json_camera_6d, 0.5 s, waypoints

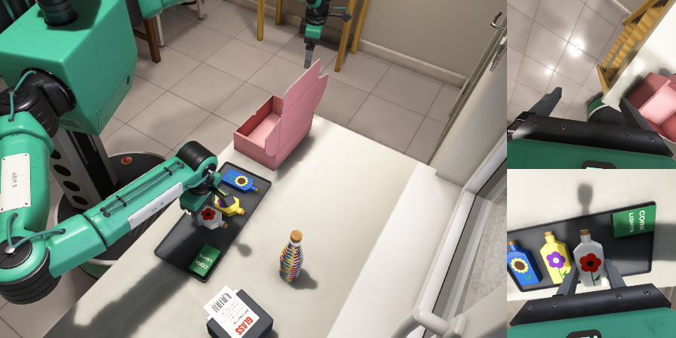R -127 113 1000, -2 62 78, -50 67 -55, 49. L 189 -383 1284, -3 62 78, -23 76 -61, 110. Base. Camera 1651, 2 -62 -78
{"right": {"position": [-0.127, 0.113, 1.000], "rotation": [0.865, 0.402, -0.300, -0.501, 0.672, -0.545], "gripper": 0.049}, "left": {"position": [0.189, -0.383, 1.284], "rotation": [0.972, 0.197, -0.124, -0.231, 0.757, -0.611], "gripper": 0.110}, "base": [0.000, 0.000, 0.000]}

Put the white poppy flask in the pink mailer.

{"right": {"position": [-0.088, 0.001, 1.005], "rotation": [0.847, 0.426, -0.317, -0.531, 0.657, -0.536], "gripper": 0.033}, "left": {"position": [0.189, -0.383, 1.285], "rotation": [0.973, 0.197, -0.124, -0.231, 0.757, -0.611], "gripper": 0.110}, "base": [0.000, 0.000, 0.000]}
